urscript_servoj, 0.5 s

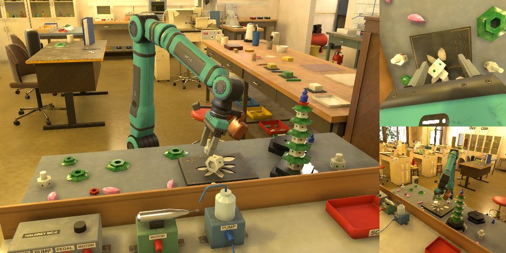R joints -36 3 109 -18 76 -62, 564 285 101, 8 -31 -95, -97 -24 0, 74. Camera 1660 185 619, -93 3 -37, 4 100 0
servoj([-0.6306, 0.0439, 1.8990, -0.3128, 1.3338, -1.0867])
rq_move(84)

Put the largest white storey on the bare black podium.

servoj([-0.6657, 0.0134, 1.9434, -0.4078, 1.2391, -1.3439])
